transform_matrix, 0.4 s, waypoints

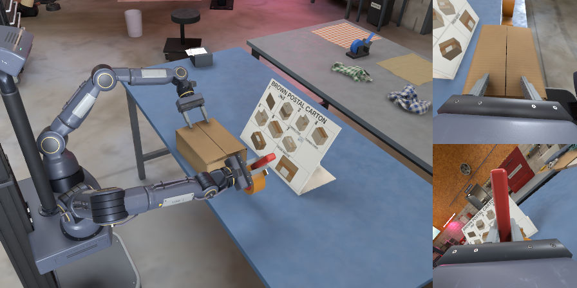R 640 -453 208, 100 0 0, 0 -79 -62, 22. L 620 -27 123, 0 -77 -63, -100 0 -1, 69. Base. Camera -16 -1264 1083, 40 68 -61, 87 -50 1
right matrix: 0.003 0.003 1.000 0.640 -0.615 -0.788 0.004 -0.453 0.788 -0.615 -0.001 0.208; gripper: 0.022
left matrix: -0.010 -1.000 0.004 0.620 -0.634 0.003 -0.773 -0.027 0.773 -0.010 -0.634 0.123; gripper: 0.069
base: 0.000 0.000 0.000

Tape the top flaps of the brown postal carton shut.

right matrix: 0.013 0.018 1.000 0.643 -0.620 -0.785 0.022 -0.436 0.785 -0.620 0.001 0.201; gripper: 0.000
left matrix: -0.006 -1.000 0.001 0.619 -0.642 0.003 -0.766 -0.026 0.766 -0.005 -0.642 0.111
